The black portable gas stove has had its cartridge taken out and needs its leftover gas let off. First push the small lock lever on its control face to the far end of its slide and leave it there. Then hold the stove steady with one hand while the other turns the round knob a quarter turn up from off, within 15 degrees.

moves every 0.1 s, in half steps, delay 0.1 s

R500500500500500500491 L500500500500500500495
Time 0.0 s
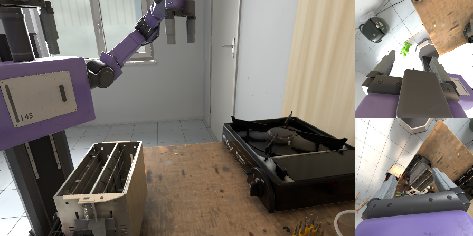C522 R427507355500600500564500577094e347475341 L501507444500600500436500423094e465493508

R515504502499510496500 L508504491500502500500
R540512503498526492478 L518510476498508499492
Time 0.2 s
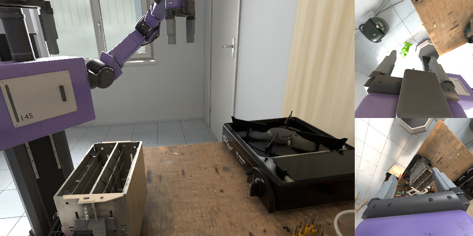C522 R427507355500600500564500577085e347475341 L501507444500600500436500423089e465493508

R577522507496548485500 L533520457498514499500
R607530509496566478486 L547530440495518497492
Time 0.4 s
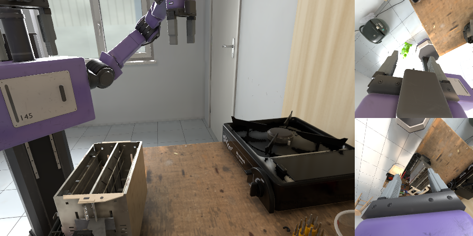C522 R430508356502600499569499572071e349476341 L503508442500600500435500424081e466493507

R626536511496576472500 L557536429495520497500
R632540511499582469486 L560538426493522496492
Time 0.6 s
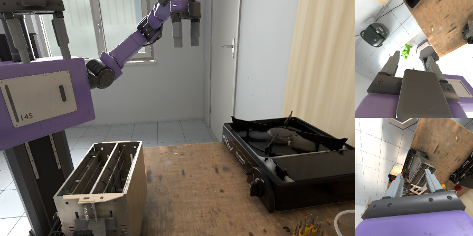C522 R439511356508600497582496557057e354476342 L507511437501600499431499428073e468493504

R634542511505584465500 L557540425493524496500
R634544511508584462485 L557542425493524496492
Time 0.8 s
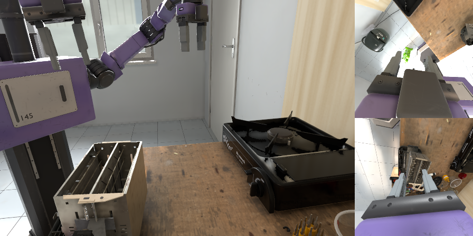C522 R450514357515599493592489537043e360478343 L512514431501600497426499432065e471494499

R634546511512582461500 L557544425493524496500
R632548511515580460486 L558546427493522496491
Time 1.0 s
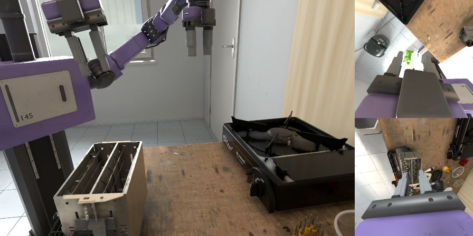C522 R461518358523597491597478514028e366480344 L516517425502600495422498438057e474495494

R632552511520580461500 L556550427493522496500
R631554512524578460486 L555552430493522496492
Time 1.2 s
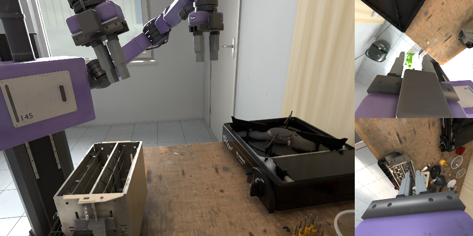C522 R472522359531595489594468491014e373482346 L521521419502600493418498443048e476497489

R629556513528578459500 L553556431493524496500
R627560513529576458500 L551558433493524496500
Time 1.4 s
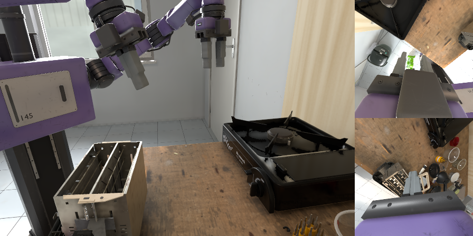C522 R485528361540591487583458463000e382488349 L527526412503600490414498450040e479500481

R624564512533574457500 L550562435493524496500
R620568513537572456500e563556530 L549566438494524493500
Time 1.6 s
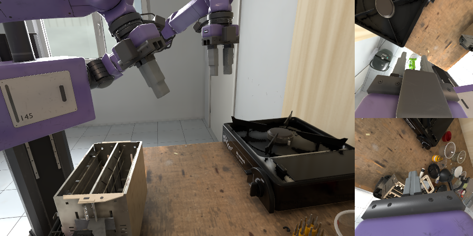C522 R495533362547587486568454442000e388493351 L531532407503599489410497456040e480502476

R616574512541568455500 L545572441494524493500
R612580511543566454500 L543576446494524495500
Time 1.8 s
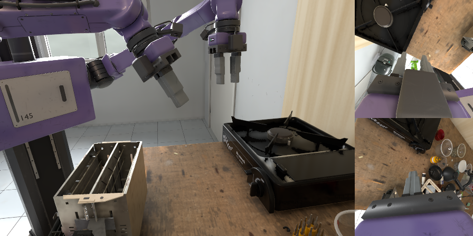C522 R503537362553584485554454429000e391495352 L534536403503599487408498461040e481503474

R603586512547564455500 L536580452493522496500
R596594509550562456500 L533586457493522496500
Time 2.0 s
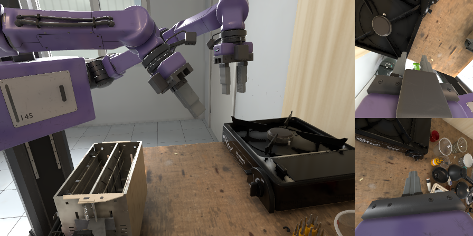C522 R514545364561577484528460413000e398503356 L538544398503599485405498468040e483508468

R584598511552556458500 L527588465493522496500
R569600509553552460500 L519586474493522496500
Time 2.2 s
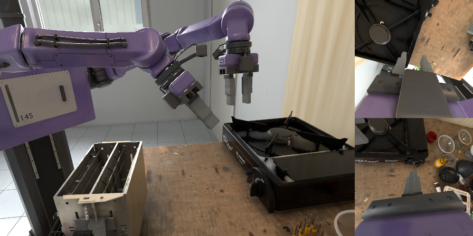C522 R520551364566574485513468406000e400507357 L540549395503599483404499473040e483510466

R552594506548544463500 L511578482494520495500
R535582505543536469500 L505566490495516497500
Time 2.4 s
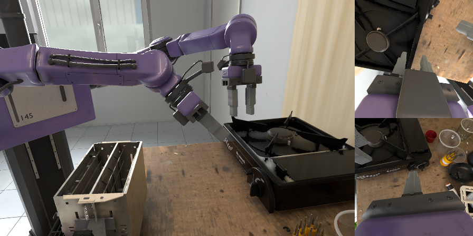C522 R526562365573567485493485401000e404516359 L542558393503598481402499480040e485516465

R520558503529524477500 L503546495
R509532502517512487500 L501524498498506499500
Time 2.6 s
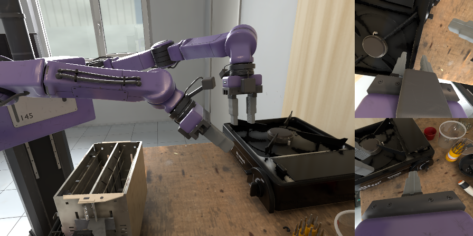C522 R528566365576564485485495401000e404518359 L542562392503598480401500484040e485517466

hold
L498500501
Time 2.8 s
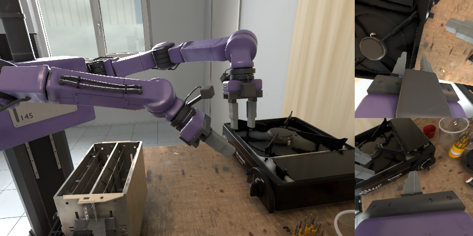C522 R529569366577562486482500402000e405520359 L542564392503598479401500485040e486518466

hold
hold
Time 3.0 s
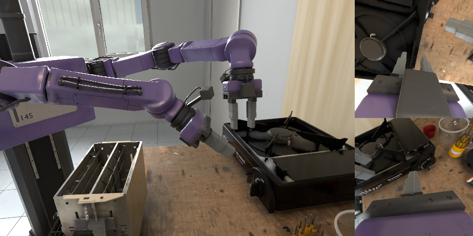C522 R529569366578561486482500402000e405521358 L542564392503598479401500485040e486518466

hold
L494516495
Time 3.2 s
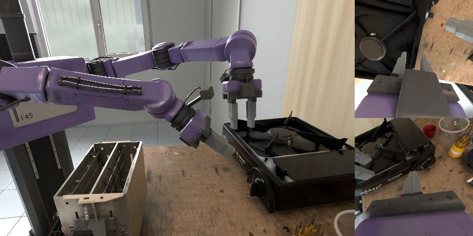C522 R529569366578561486482500402000e405521358 L542564392503598479401500485040e486518467

L490532493
L490552493
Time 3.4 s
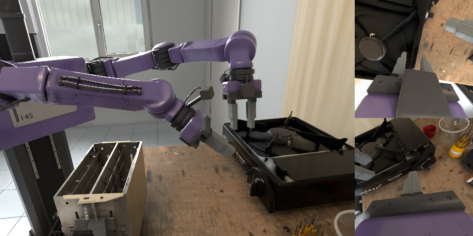C522 R529569366578561486482500402000e405521358 L541566391503598479401500485040e486519467

L493558498500498500500
L498552499
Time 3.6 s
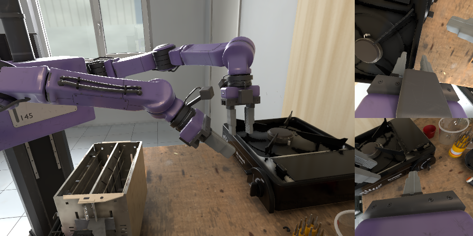C522 R529569366578561486482500402000e405521358 L541569391503598479401500485040e486520467

L498538501
hold
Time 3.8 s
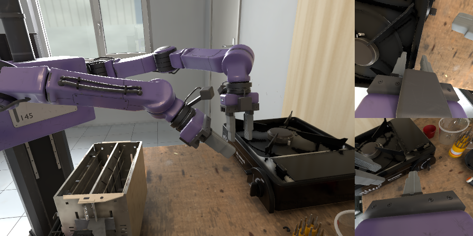C522 R529569366578561486482500402000e405521358 L541574391503598479401500485040e487522468

L498508501
L500502500
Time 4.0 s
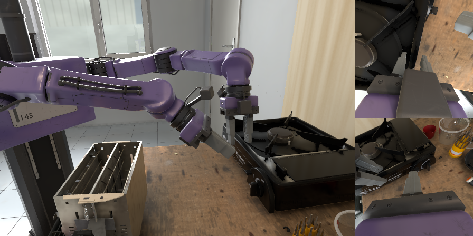C522 R529569365578561486482500402000e405521358 L541575391503598479401500485040e487523468

L500502500500500500460
hold
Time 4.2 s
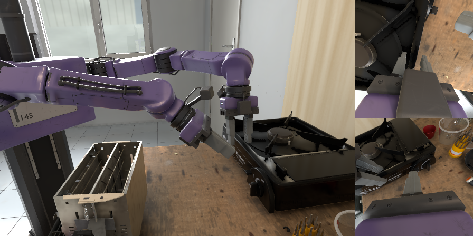C522 R529569366578561486482500402000e405521358 L541576391503598479401500485039e487523468

L500500500
hold
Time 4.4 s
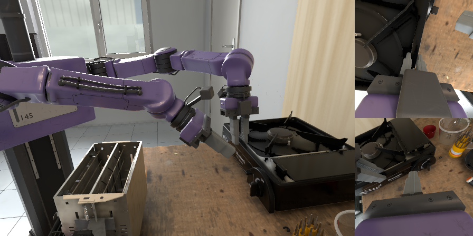C522 R529569366578561486482500402000e405521358 L541576391503598479401500485017e487523468

hold
L495500506500502500500
L491500511500504500500
L484500517500506500500
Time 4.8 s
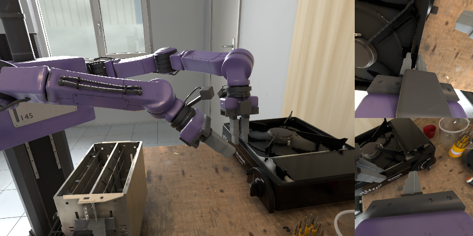C522 R529569365578561486482500402000e405521358 L541576391503598479401500485017e487523468

L478500525501508502500
L476500526502510501500
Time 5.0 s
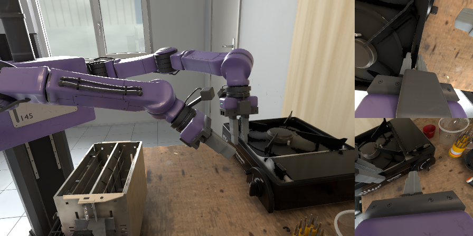C522 R529569365578562486482500402000e405521358 L540576391503598479401500486017e487523470

R496496501 L478498525502510501500
R496496501
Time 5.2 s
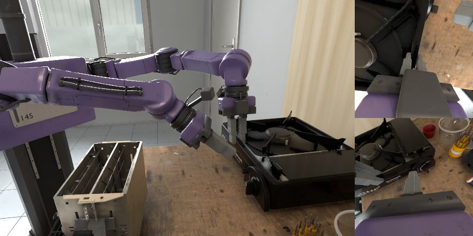C522 R529569365577562486482500402000e405521358 L539576393503598478401500488017e487523473

hold
hold
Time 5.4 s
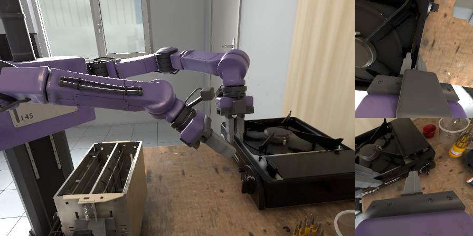C522 R529569365578562486482500402000e405521358 L538576395502598479401500490017e487523475

hold
R498498501 L494494502
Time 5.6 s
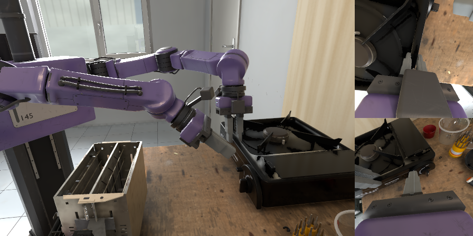C522 R529569365578562486482500402000e405521358 L538576395502598479400500491017e487523475

hold
R506512500499502498500
R520534496499506496500
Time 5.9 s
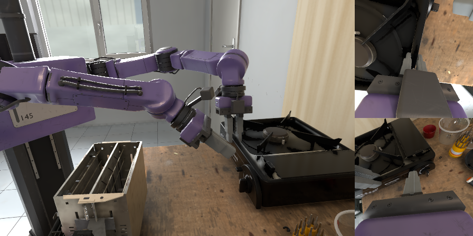C522 R529569365578562486482500402000e405521358 L538576395502598479400500491017e487523475

R526556495499508496500
R518564497
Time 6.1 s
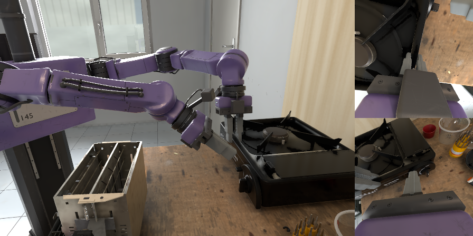C522 R531572365578561485481500402000e407526362 L538576395502598479400500491017e487523475

R508562498499504498500
R500556500
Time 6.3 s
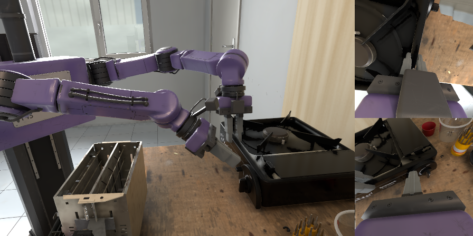C522 R532577365578560483479500402000e407528363 L538576395502598479400500491017e487523475

R498552501
R498546501
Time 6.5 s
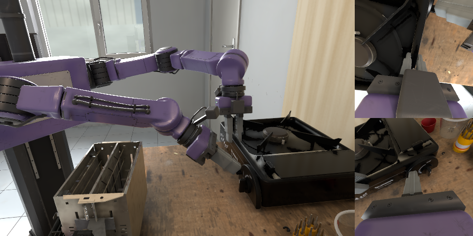C522 R533581365578560483478500402000e408531364 L538576395502598479400500491017e487523475

R498532501
R498520501
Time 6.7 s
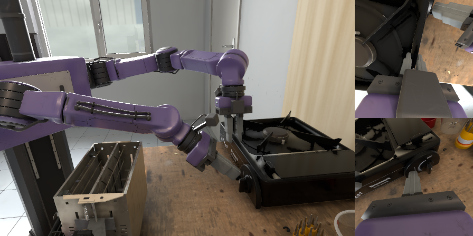C522 R533585365578560482478500402000e408534365 L538576395502598479400500491017e487523475

hold
R498518501
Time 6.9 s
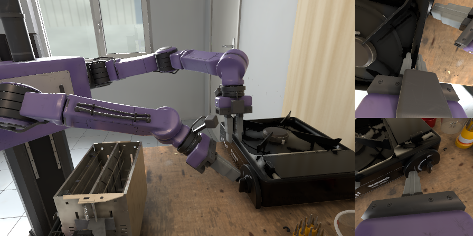C522 R533585365579559482478500402000e408534365 L538576395502598479400500491017e487523475

hold
hold
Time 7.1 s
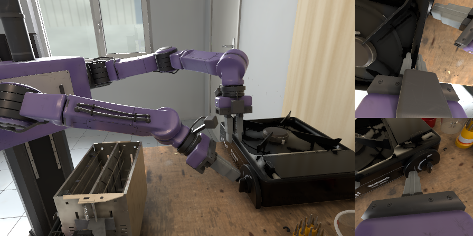C522 R533585365579559482478500402000e408534365 L538576395502598479400500491017e487523475

R484506494501504504500 L498494499
R469494486502508506516
R464484469502512506500 L499494498
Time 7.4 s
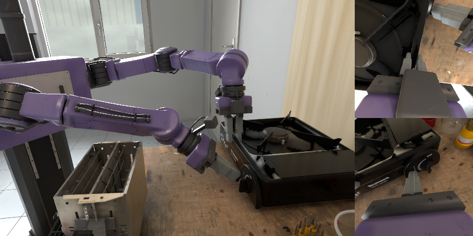C522 R532585365579559482478500402000e408534364 L538576395502598479400500491017e487523475

R468470453501514504511 L500496500
R478474446501512504500
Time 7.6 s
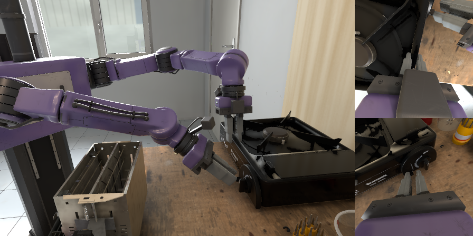C522 R530585363577560480475500403016e407529361 L538576395502598479400500491017e487523475

R489484449499510504500 L500498500500500500500
R498492463
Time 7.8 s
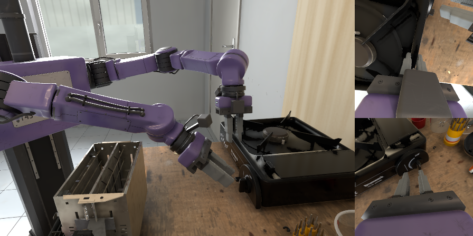C522 R527582357576561477471500404026e405526358 L538576395502598479400500491017e487523475

R499496482501504502500
hold
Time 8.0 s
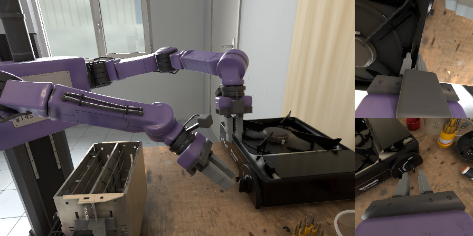C522 R527582355575562476469500405026e405526358 L538576395502598479400500491017e487523475

hold
hold
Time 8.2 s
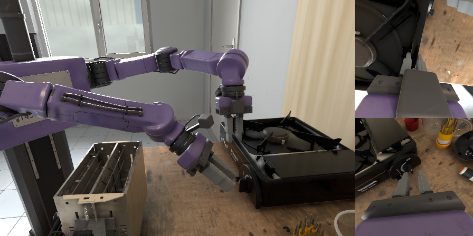C522 R527582354574562475469500405026e405526357 L538576395502598479400500491017e487523475

R511502503500500500497
R522506504501498502494
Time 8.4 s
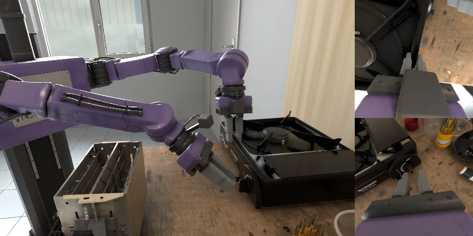C522 R527582354574562475468500405026e405526357 L538576395502598479400500491017e487523475

R524508505
R520506505
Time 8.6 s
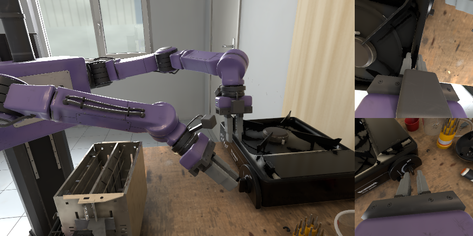C522 R529582354574563476469500405020e406528359 L538576395502598479400500491017e487523475

hold
hold
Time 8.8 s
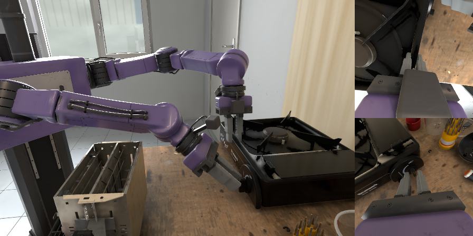C522 R531583355574563476469500405020e407532362 L538576395502598479400500491017e487523475

hold
R502500499499500498480
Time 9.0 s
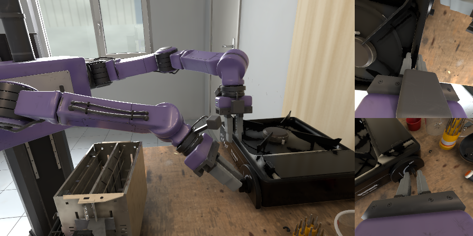C522 R531583355574563476469500405020e408533363 L538576395502598479400500491017e487523475

hold
R500500500
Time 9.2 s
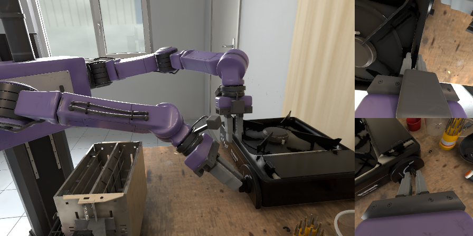C522 R531583354574563476469500405011e408533363 L538576395502598479400500491017e487523475

hold
R501500502498500501500
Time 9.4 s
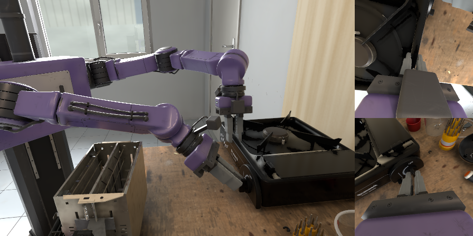C522 R531583354574562476470500405011e408533363 L538576395502598479400500491017e487523475

R501500502488496501500
R501500502476492503500
